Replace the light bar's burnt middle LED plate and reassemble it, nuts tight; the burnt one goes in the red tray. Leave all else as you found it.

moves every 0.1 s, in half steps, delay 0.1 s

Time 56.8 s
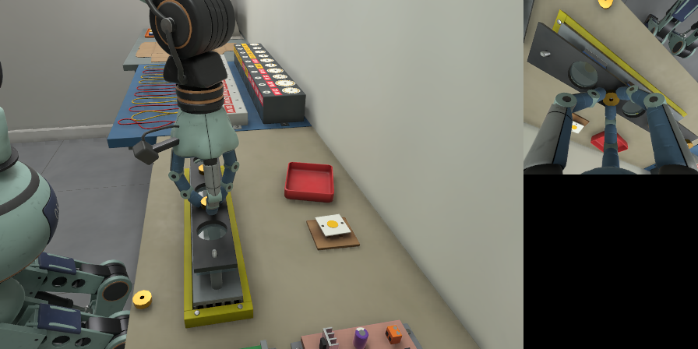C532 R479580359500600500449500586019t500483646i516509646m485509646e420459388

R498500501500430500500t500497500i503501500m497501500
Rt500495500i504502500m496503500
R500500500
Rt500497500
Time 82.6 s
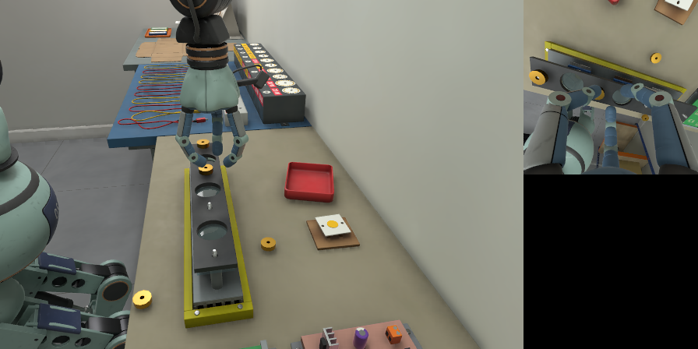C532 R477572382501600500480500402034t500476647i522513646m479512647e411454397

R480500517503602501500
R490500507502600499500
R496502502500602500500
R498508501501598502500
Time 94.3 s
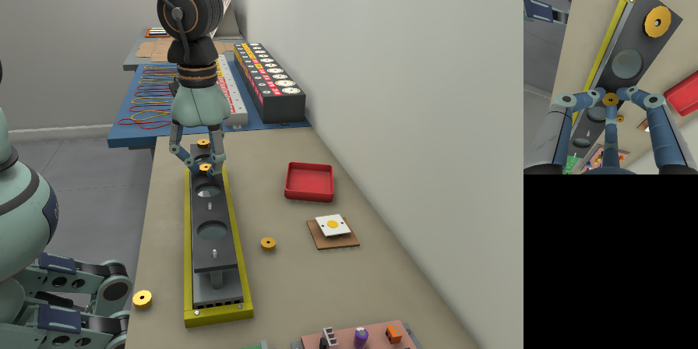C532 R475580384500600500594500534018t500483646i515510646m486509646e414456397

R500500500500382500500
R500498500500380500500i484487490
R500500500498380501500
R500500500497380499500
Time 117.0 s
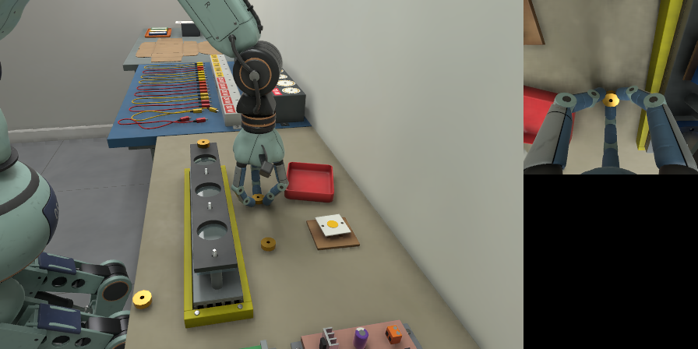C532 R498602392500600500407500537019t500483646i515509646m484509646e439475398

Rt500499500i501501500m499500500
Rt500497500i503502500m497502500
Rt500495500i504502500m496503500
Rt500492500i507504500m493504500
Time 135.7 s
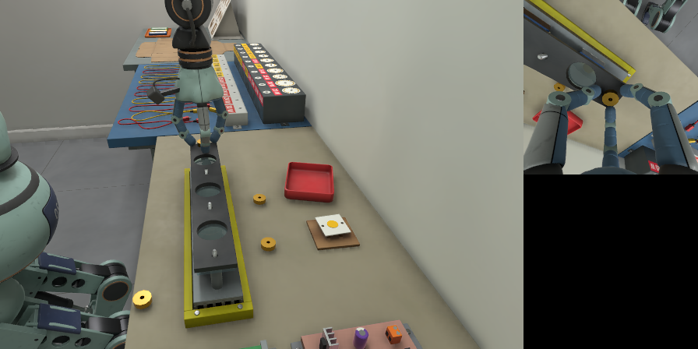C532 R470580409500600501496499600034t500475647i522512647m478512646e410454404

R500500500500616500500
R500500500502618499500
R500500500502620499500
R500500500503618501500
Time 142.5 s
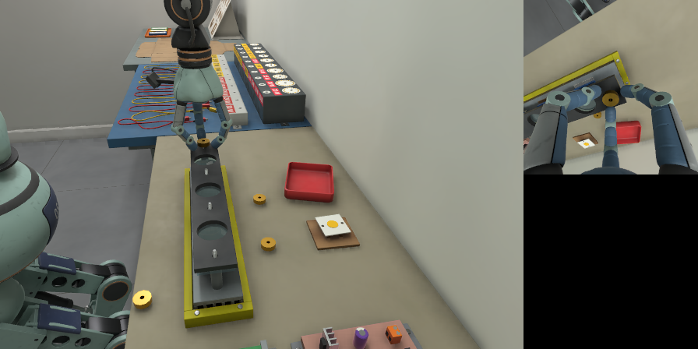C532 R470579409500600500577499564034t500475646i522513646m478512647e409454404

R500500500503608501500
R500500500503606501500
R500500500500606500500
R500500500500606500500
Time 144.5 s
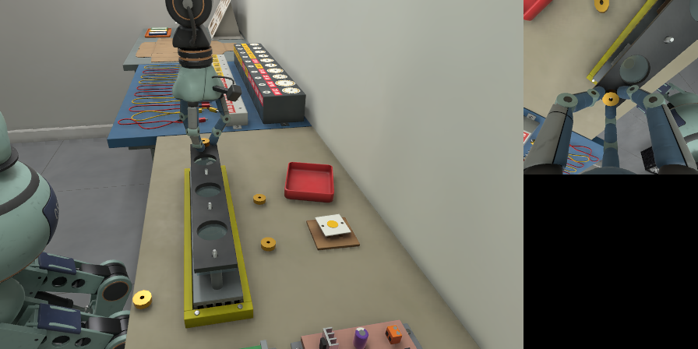C532 R470579409500600500410500456021t500482648i517510648m484509648e409454404

R500500500498390501500t500513494i486492491m514492492
R500500500500390500500i486491492m514492492
R500500500500390500500i486491492
R500500500499390498500
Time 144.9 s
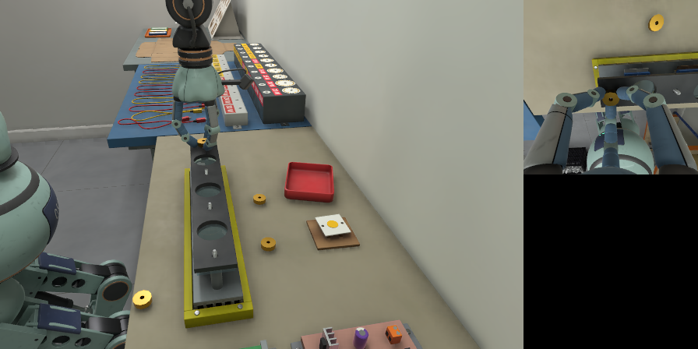C532 R470580409500600500470500404019t500483647i515510647m486509647e409454404

R500500500499390498500
R498498501498390501500
R500498500498392501500
R500500500500390500500
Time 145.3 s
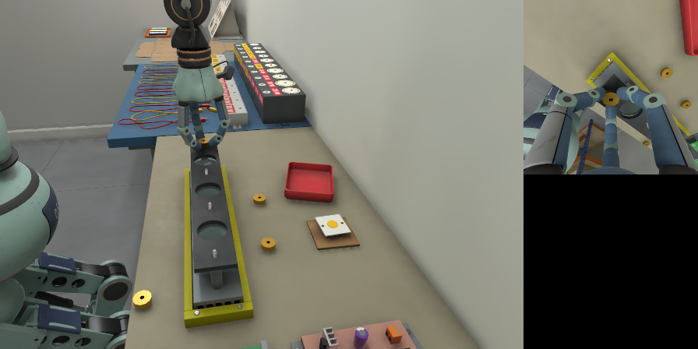C532 R470579409500600500560499420019t500483647i515510647m486509646e409454404

R500500500500392500500
R501500502498390501500
R499500503498390501500
R498500501500390500500i488490493m513491493
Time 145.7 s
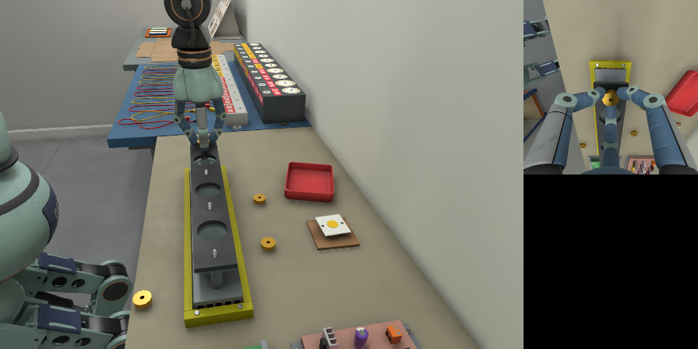C532 R470580409500600500599500489019t500483647i515510647m485509647e409454404

R500500500500390500500
R500500500500392500500
R498500501499388498500
R498500501497392499500
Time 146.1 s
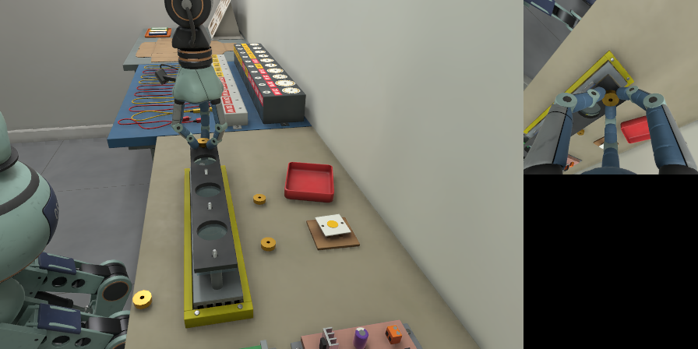C532 R470579409500600501575499566019t500483647i515509647m485508647e409454404

R500500500498392501500
R500500500498390501500
R500500500500388500500
R500500500500390500500
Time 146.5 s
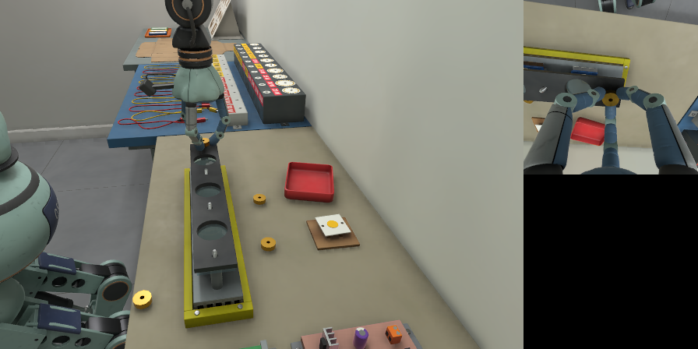C532 R470579409500600500501500600019t500483647i515509647m485508647e410454404

R500500500498392501500
R500500500497390499500
R500500500499390498500t500508496i491492494m511494494
R500500500500390500500t500503499i497497499m504498499
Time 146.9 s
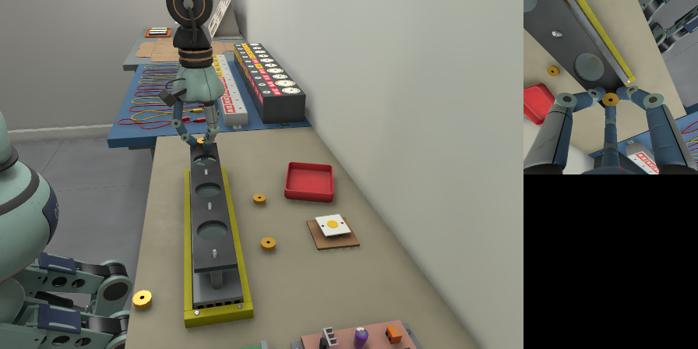C532 R470579409500600500428500569019t500483647i515509647m485508647e409454404

R500500500500398500500t500499500i501501500m499500500
R500500500500436500500t500497500i503502500m497502500
R500500500500476500500t500495500i504502500m495502500
Rt500494500i506502500m494504500
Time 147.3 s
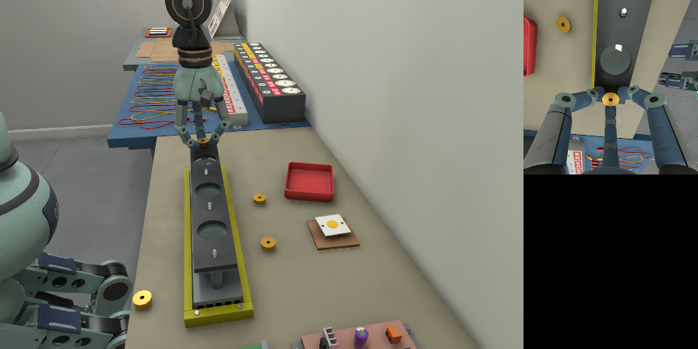C532 R470579409500600500402500519023t500480647i517511647m484509647e409454404

Ri504501500m496503500
Rt500498500i502501500
hold
R500500500500504500500
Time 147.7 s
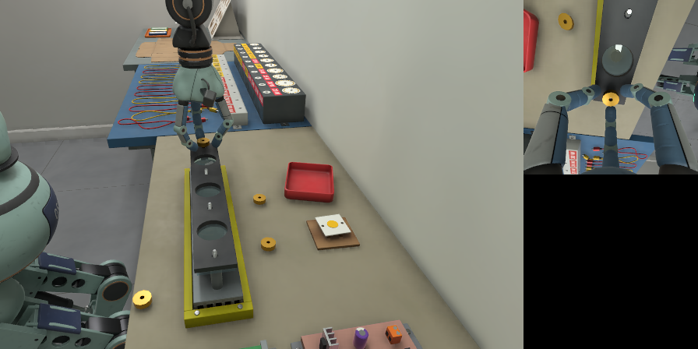C532 R470579409500600500401500516034t500475647i522512647m479512647e409454404

R500500500500516500500
R500500500500532500500
R500498500500564500500
R500498500500594500500
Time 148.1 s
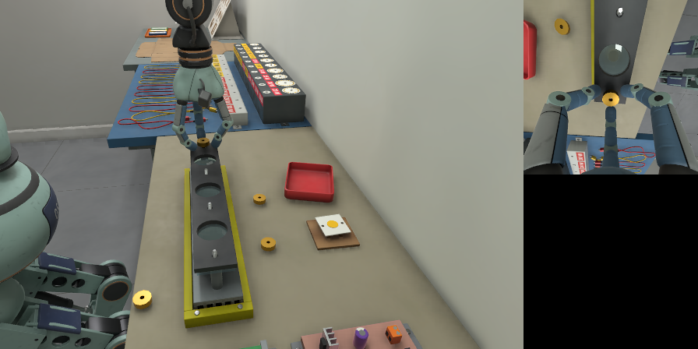C532 R470579409500600500406500534034t500475647i522512647m478513647e409454404

R500500500500608500500
R500502500500610500500
R500500500500610500500
R500500500502610499500
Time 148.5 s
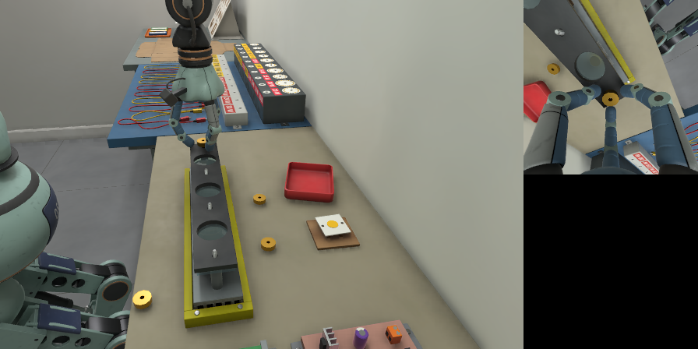C532 R470579409500600500459500591034t500475647i522513647m478513647e409454404

R500500500502610499500
R500500500503610501500
R500500500501610502500
R500500500501608502500
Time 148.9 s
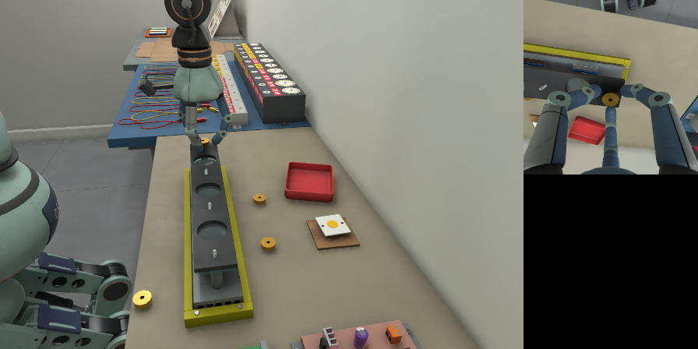C532 R470579409500600501539499592034t500475647i522513647m478513647e409454404

R500500500500608500500
R500500500502610499500
R500500500502610499500
R500500500500608500500
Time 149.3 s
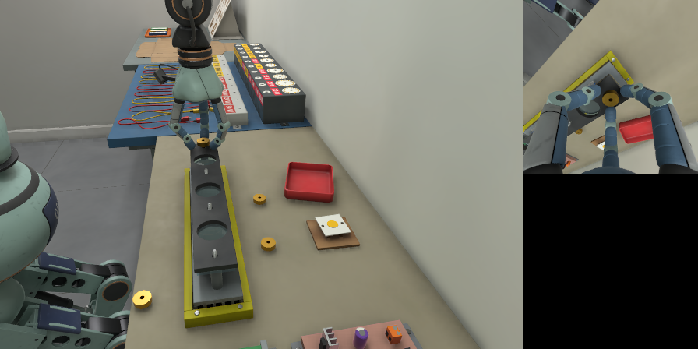C532 R470579409500600501594500534034t500475647i522513647m478513647e409454404

R500500500500608500500
R500500500502610499500
R500500500502610499500
R500500500503608501500t500506500i495497500m505497500
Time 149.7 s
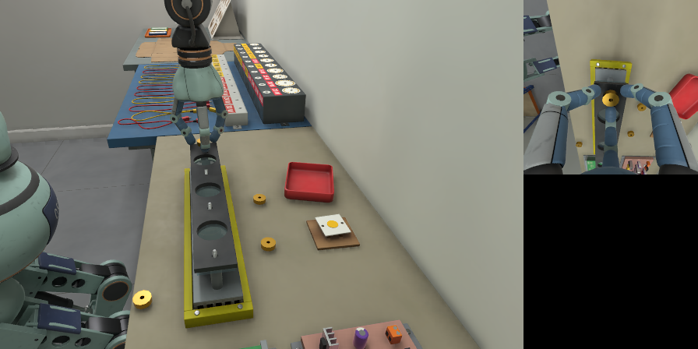C532 R470579409501600500589500454034t500475647i522513647m478513647e409454404

R500500500503608501500
R500500500500602500500t500506500i495497500m505497500
R500500500500566500500t500506500i495497500m505497500
R500500500500516500500t500506500i495497500m505497500
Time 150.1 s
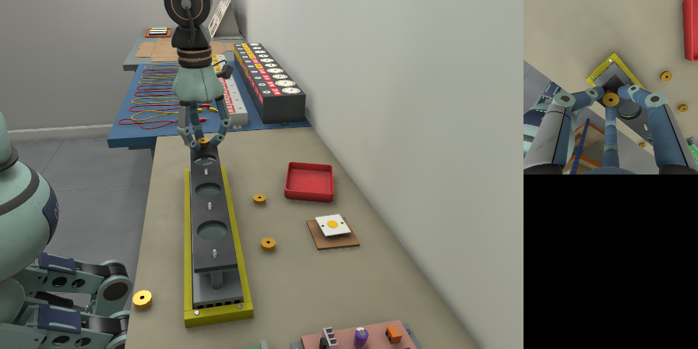C532 R470579409500600500533500406023t500481647i517510647m483510647e409454404

R500500500500460500500t500502499i497499499m503498499
R500500500500418500500t500506497i493496496m507495496
R500500500500402500500t500509495i489493493m512493493
R500500500497400499500t500512494i486491491m515491491
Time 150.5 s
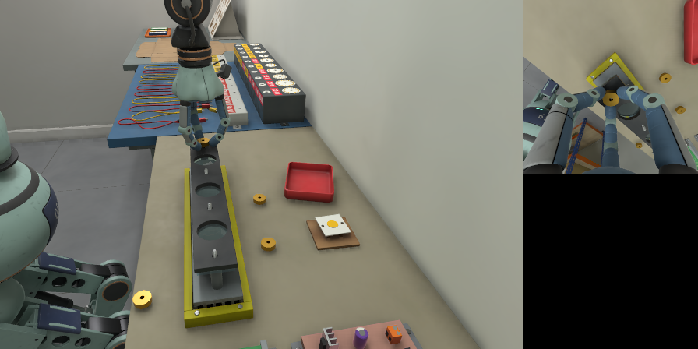C532 R470579409500600501558500418021t500482647i516510647m484510648e409454404

R500500500497398499500i487491492
R500498500500396500500m514492492
R500498500500398500500
R500498500498398501500i488490493
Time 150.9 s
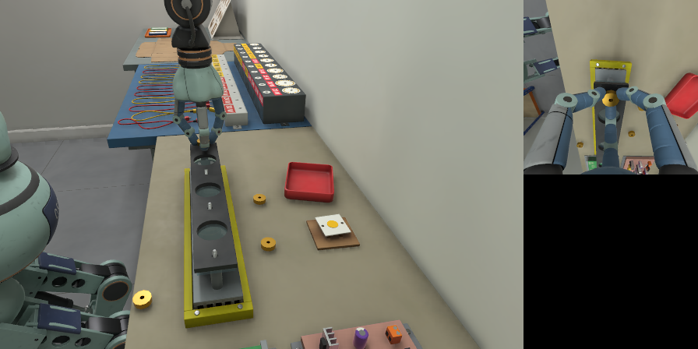C532 R470579409500600501600500491019t500483647i514510646m485509647e409454404

R500498500498400501500
R500500500500398500500
R500500500500398500500
R500498500499396498500
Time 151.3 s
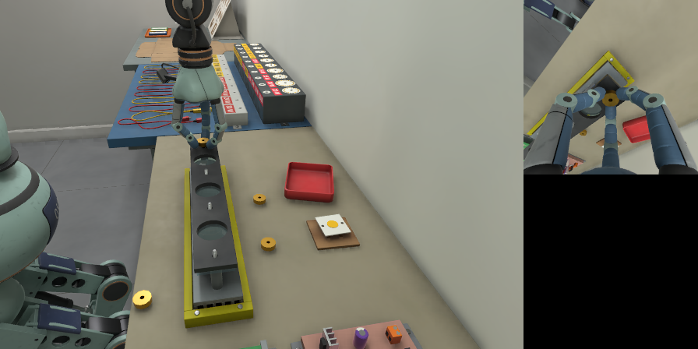C532 R470579409500600501578500563019t500483647i515509646m485509647e410454404

R500498500499396498500
R500500500498396501500
R500500500498398501500
R500498500500398500500
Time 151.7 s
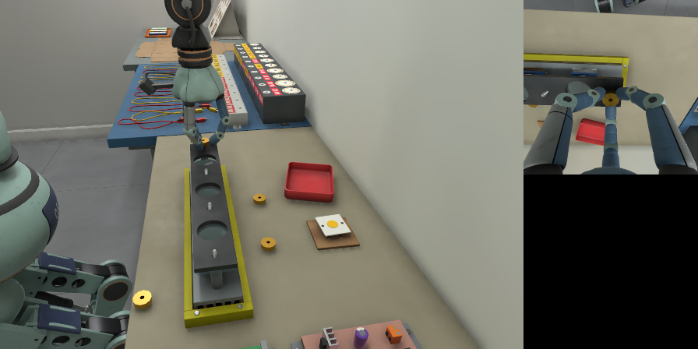C532 R470579409500600500521500598019t500483647i515509646m485509647e410454404

R500498500500400500500
R500500500499398498500i489490493
R500500500499396498500
R500498500498396501500
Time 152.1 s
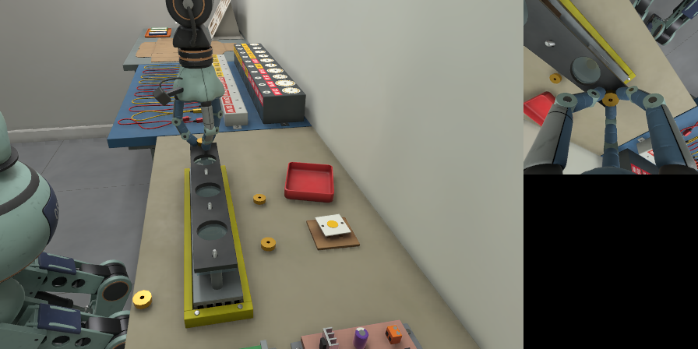C532 R470579409500600500447500585019t500483647i515509646m485509646e409454404

R500500500498396501500
R500500500500404500500
R500500500500442500500
R500500500500478500500
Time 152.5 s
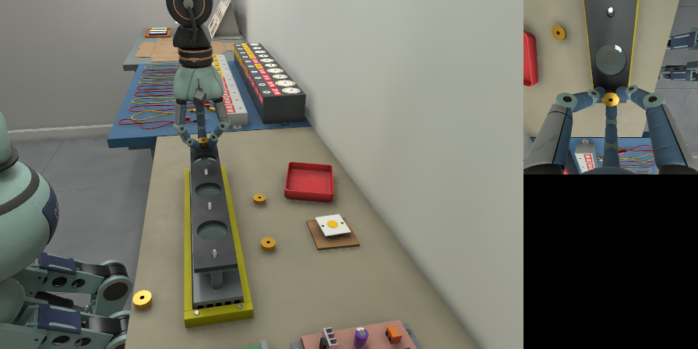C532 R470579409500600500402500520019t500483647i516508646m486509646e410454404

Rt500510495i489493494m510493494
Rt500508496i491494496m508494496
R500498500t500510495i490493495m509493495
R500496500t500511495i489492494m510492494
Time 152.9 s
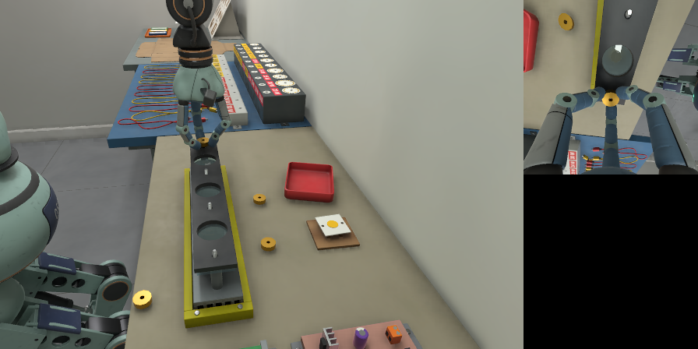C532 R470579409500600500401500516019t500482647i516508647m485509646e409454404

R500494500m511492494
hold
hold
hold
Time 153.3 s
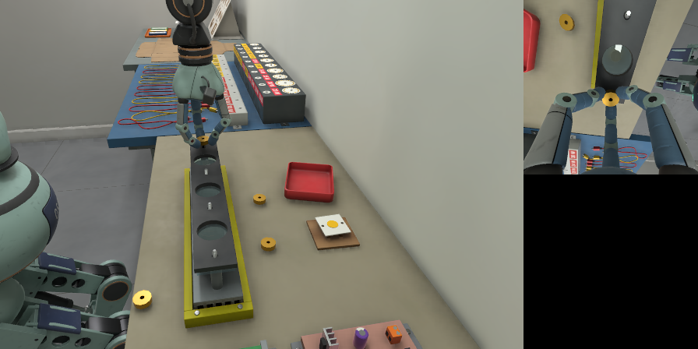C532 R470578409500600500401500516019t500482647i516508647m485509646e409454404

R500490500500512500500
R498480501500524500500
R496476500500532500500
R489476497500532500500
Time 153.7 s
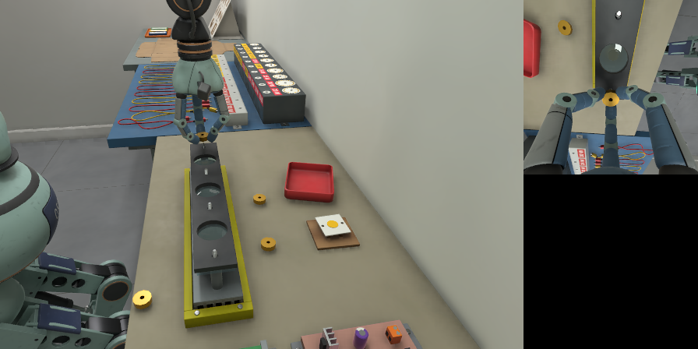C532 R469575409500600500405500531019t500482647i516508647m485509646e406453404

R472484490500522500500
R449498483500510500500
R431512479500504500500
R422528475
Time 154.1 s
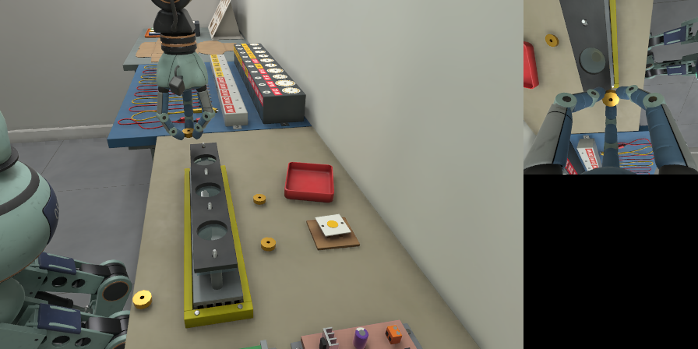C532 R459574406500600500409500541019t500482647i516508647m485509646e398450402

R433550478
R449570483
R473574491t500512495i487492493m511491494
R489568497t500513494i485491492m512490493
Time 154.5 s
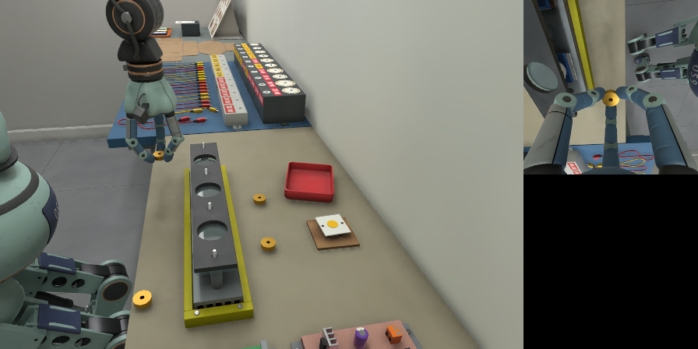C532 R448588402500600500409500541019t500482647i516508647m485509646e402451403

R496556500t500515493i484490491m514489492
R497548499i483489490m516489491
R500538500i484489490
R500530500t500511495i490492494m511493494
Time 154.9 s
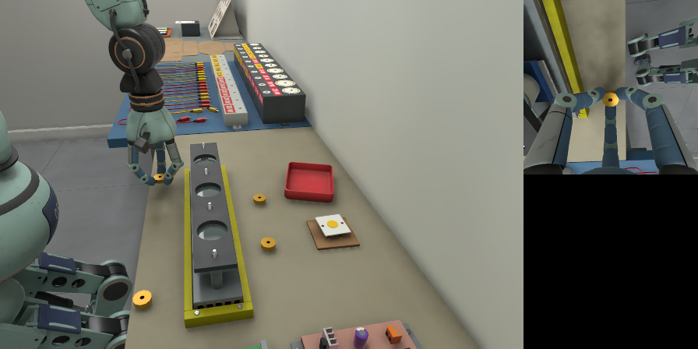C532 R447599402500600500409500541019t500482647i515508646m485508646e413456404

R500520500
R500512500
hold
Ri488491494m511491494
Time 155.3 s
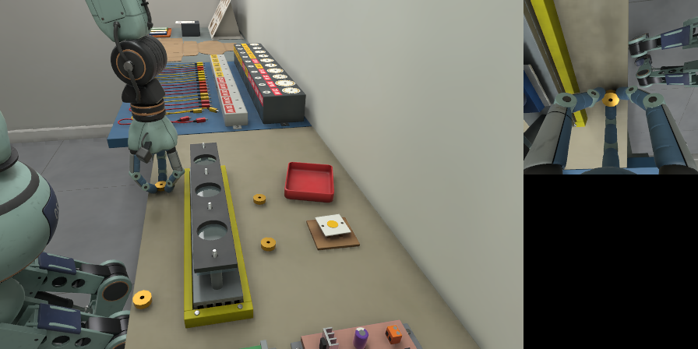C532 R447601402500600500409500541019t500483646i515508646m485509646e416457404

Rt500513494i487490492m513490493
Rt500514493i485489491m515489491
R500504500t500511494i488491493m512492493
Rt500504498i496497498m504497498
Rt500499500i501501500m499501500
Rt500497500i503502500m497502500
Rt500495500i505503500m495503500
